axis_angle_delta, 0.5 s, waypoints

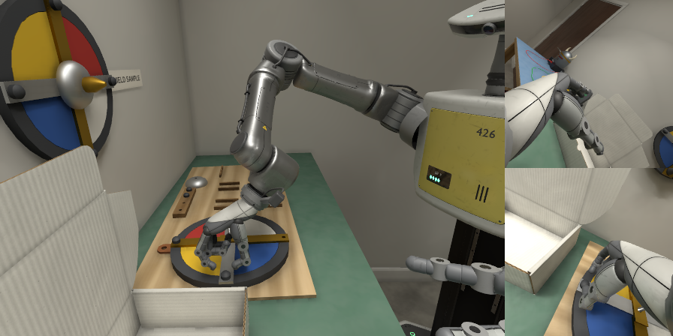R 679 -38 58, 10 22 -97, 96 -29 3, 17, tips 16 28 122, 17 74 123, 7 47 80, -11 43 71. L 538 298 249, 81 -59 2, -58 -81 -9, 104, tips 9 10 133, 25 -112 135, 6 -113 135, -11 -113 131. Base. Camera 747 447 452, -26 -90 -34, -96 29 -4

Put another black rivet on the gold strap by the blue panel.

right position: 0.3 -6.4 6.9; rotation: -0.12 -0.80 -0.59 17.8; gripper: 1.7; thumb: 0.0 0.0 0.0; index: 0.0 0.0 0.0; middle: 0.0 0.0 0.0; ring: 0.0 0.0 0.0
left position: -0.1 0.0 0.0; rotation: 0.71 -0.70 0.13 0.1
base: 0.0 0.0 0.0
